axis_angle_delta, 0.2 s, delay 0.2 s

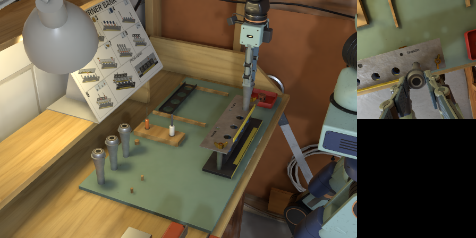R 353 -35 214, 0 0 -100, -1 -100 0, 32. Base. Camera 55 1199 835, 34 -78 -53, -91 -41 2

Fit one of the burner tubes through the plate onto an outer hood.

position: 0.0 0.0 -1.0; gripper: 0.0
base: 0.0 0.0 0.0
